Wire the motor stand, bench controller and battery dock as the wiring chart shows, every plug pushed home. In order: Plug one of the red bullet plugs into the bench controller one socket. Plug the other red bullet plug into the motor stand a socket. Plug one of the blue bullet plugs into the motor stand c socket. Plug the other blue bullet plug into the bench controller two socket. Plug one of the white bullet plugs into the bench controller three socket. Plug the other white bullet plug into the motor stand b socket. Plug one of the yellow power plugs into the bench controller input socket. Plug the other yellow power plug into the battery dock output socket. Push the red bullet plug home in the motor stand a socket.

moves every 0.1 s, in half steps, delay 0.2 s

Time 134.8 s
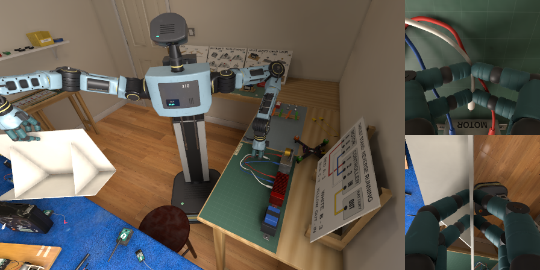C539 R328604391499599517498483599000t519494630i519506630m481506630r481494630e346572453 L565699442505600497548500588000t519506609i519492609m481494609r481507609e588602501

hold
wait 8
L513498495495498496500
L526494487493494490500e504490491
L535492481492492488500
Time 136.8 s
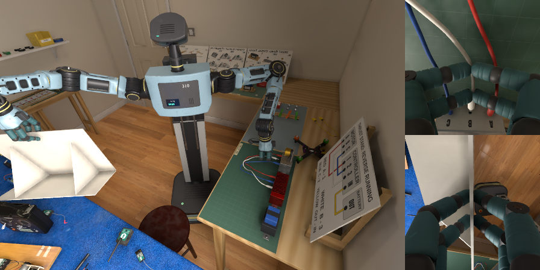C539 R328604391499599517498483599000t519494630i519506630m481506630r481494630e346572453 L576698435518598492542500591000t519506609i519492609m481494609r481507609e589600499

L512502497
L508500497
Lt500497498i500505497m500504497r500496497
Lt500496497i500506496m500505496r500495496
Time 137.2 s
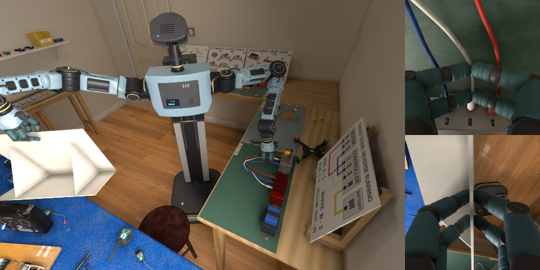C539 R328604391499599517498483599000t519494630i519506630m481506630r481494630e346572453 L578698435518598491542500591000t519506609i519492609m481494609r481507609e589600499

Lm500506496r500494496
Lt500495496i500507495m500507495r500493495
Lt500494495i500509493m500509493r500491493
L510500498t500492493i500513490m500512490r500487490
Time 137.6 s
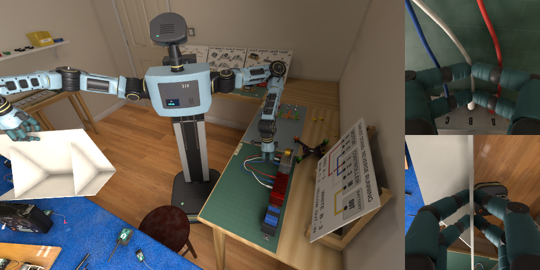C539 R328604391499599517498483599000t519494630i519506630m481506630r481494630e346572453 L578698434518598491542501591000t519506609i519492609m481494609r481507609e589600499

L515500496t500491493i500513489m500513489r500487489
L520500494
L519502493
L521502492
L521502492
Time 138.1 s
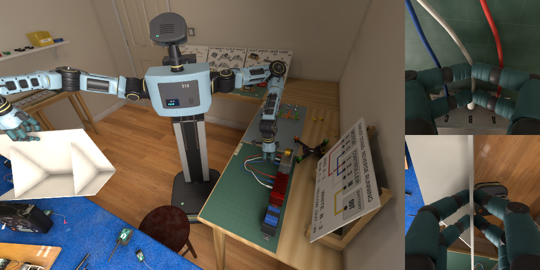C539 R328604391500599517498483599000t519494630i519506630m481506630r481494630e346572453 L580698434518598491542501591000t519505608i519493608m481494609r481506609e589600498

hold
hold
hold
L510500498
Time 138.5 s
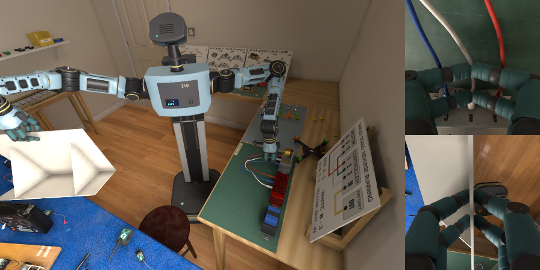C539 R328604391500599517498483599000t519494630i519506630m481506630r481494630e346572453 L581698433518598491542501591000t519505608i519493608m481494609r481506609e589600498

L506500501
L501500503
L498500504
hold
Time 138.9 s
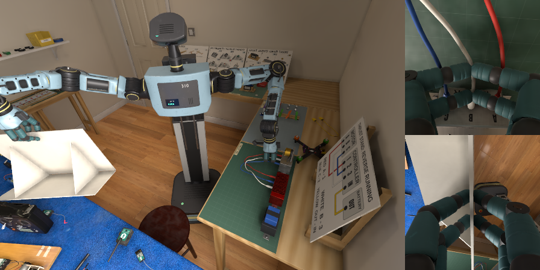C539 R328604391499599517498483599000t519494630i519506630m481506630r481494630e346572453 L581698433519598491542501591000t519505608i519493608m481494609r481506609e589600498

L500500504
hold
Lt500494496i500509494m500509493r500491493
Lt500497498i500505497m500506496r500494496
hold
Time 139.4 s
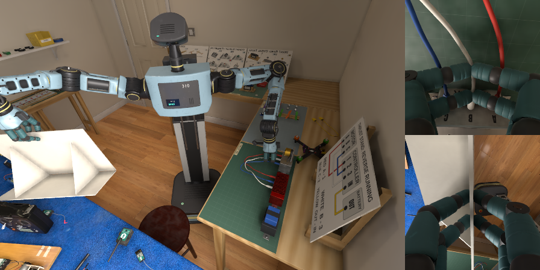C539 R328604391499599517498483598000t519494630i519506630m481506630r481494630e346572453 L581698433518598491542501591000t519505608i519493608m481494609r481506609e589600498

Lt500496497i500506496
hold
L500500504
hold
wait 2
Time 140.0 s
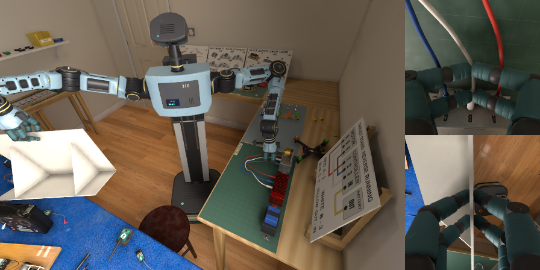C539 R328604391499599517498483598000t519494630i519506630m481506630r481494630e346572453 L581698433518598491542501591000t519505609i519492609m481494609r481506609e589600499

Lt500498498i500504497m500505496r500496496
Lt500506499i500497498m500496498r500504498
Lt500514500i500488500m500487500r500513500
L499500502t500516500i500486500m500485500r500516500
Lt500513501i500487501m500486501
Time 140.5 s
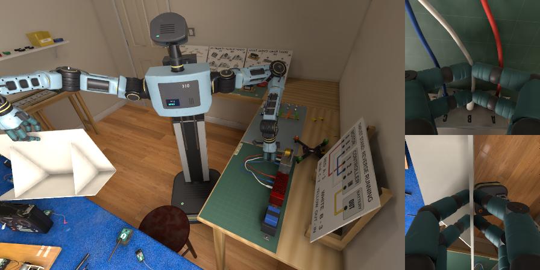C539 R328604391499599517498483598000t519494630i519506630m481506630r481494630e346572453 L581698434518598491542501591000t519507609i519492609m481493609r481507609e589600499

Lt500506500i500493500m500493500
Li500497500
hold
hold
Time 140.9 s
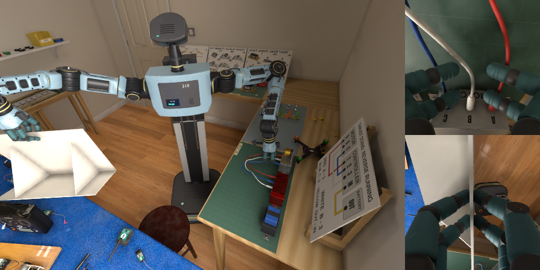C539 R328604391499599517498483599000t519494630i519506630m481506630r481494630e346572453 L580698434518598491542501591028t519523609i519478609m481478609r481522609e589600498

hold
L498486505
L490460508e493500530
L483440512501494503500
L483432514500482504500
L483428519503466508500
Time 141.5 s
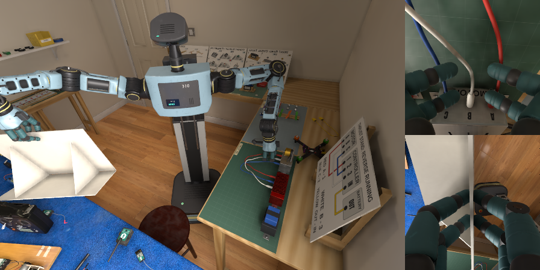C539 R329604391499599517498483598000t519494630i519506630m481506630r481494630e346572453 L579694434518598491542500591029t519523609i519477609m481478609r481523609e587600503

L486424522503446512500
Rt499528482m501459461r501540465 L495428526503434517500e481508542
L510438526502426519500e479512545
L523452526500428520500e478512538
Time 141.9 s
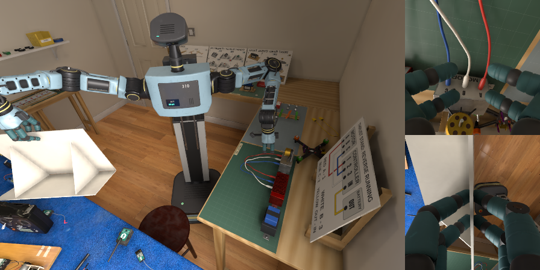C539 R328604391499599517498483599000t519494630i519506630m481506630r481494630e346572453 L576683437515599495525501597029t519523609i519477609m481477609r481523609e585599508

L531464523499434517500e481508533
L531474519500446515500e485510524
L526480514499460511500
L517486510499474506500
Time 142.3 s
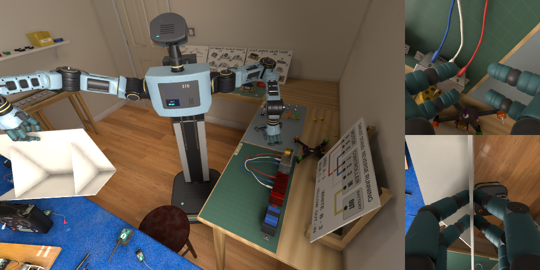C539 R328604391499599517498483599000t518494630i519506630m481506630r481494630e346572453 L579673441505600500482501598029t519523609i519477609m481477609r481523609e581600516

L510492507499486502500
hold
hold
hold
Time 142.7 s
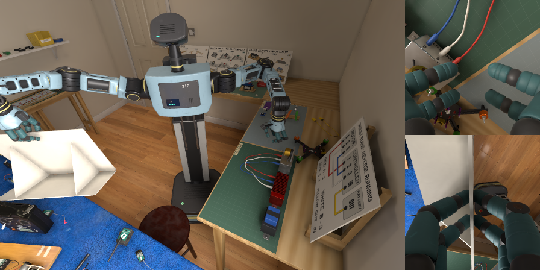C539 R328604391499599517498483598000t518494630i519506630m481506630r481494630e346572453 L582671443500600500463500593029t519523609i519477609m481477609r481523609e579601519

B500501501
B497507509
B491517523
B484530539
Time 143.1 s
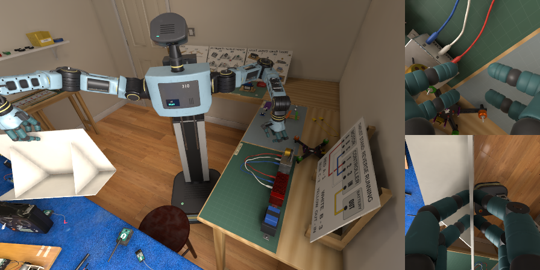C539 R329604391499599517498483598000t518494630i519506630m481506630r481494630e348572452 L583670444501600500463500593029t519523609i519477609m481477609r481523609e580601520

B478541552
Ri500458458r500541463 B473549563
L507504503499500502500 B470554570
Rt500529481i500459460m500460463 B469555572
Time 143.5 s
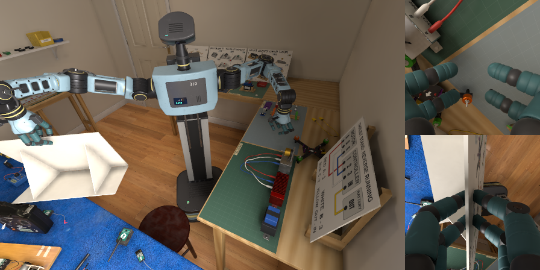C539 R356604383497598517486482598000t518493630i519505630m481505630r481493631e370572446 L601670466501600500452500588029t519523609i519477609m481477609r481523609e590601546

B470554570
B472549564
B477541555
B483531541
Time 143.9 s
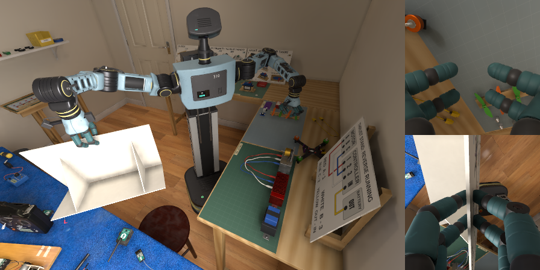C539 R404604378494599516466483593000t518494630i519505630m481505630r481493630e404572442 L627671510500600500435500576029t519523609i519477609m481477609r481523609e599601584

B490520525
B496508510
hold
hold
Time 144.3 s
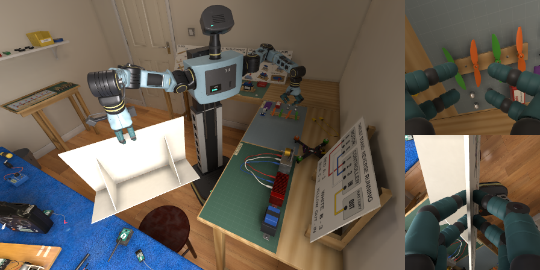C539 R428603380492599515457483589000t518494630i519505630m481505630r481493630e418572442 L636671534500600499427500569029t519523609i519477609m481477609r481523609e601601600

hold
hold
hold
hold
